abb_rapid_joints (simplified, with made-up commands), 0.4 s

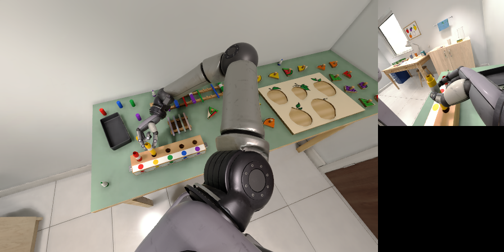R joints 118 58 27 103 6 -68 -50, 336 -114 112, -79 52 -34, 55 84 0, 6, tips 14 25 104, 13 51 105, 6 37 55, -9 35 48. Torso joints 681. Base. Head -48 58. Camera 96 -53 579, 35 -39 -85, -75 -66 0
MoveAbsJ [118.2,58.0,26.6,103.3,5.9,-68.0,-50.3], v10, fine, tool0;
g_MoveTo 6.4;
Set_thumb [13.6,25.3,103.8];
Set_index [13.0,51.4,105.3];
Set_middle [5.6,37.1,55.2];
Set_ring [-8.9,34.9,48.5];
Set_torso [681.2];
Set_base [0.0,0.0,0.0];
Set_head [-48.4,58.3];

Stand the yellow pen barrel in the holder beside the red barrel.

MoveAbsJ [114.3,57.5,28.0,101.1,8.1,-70.3,-52.2], v40, fine, tool0;
g_MoveTo 0.0;
Set_thumb [13.6,32.0,102.4];
Set_index [13.9,44.8,103.5];
Set_middle [5.5,37.1,55.1];
Set_ring [-8.9,34.9,48.4];
Set_base [-0.1,-0.1,0.0];
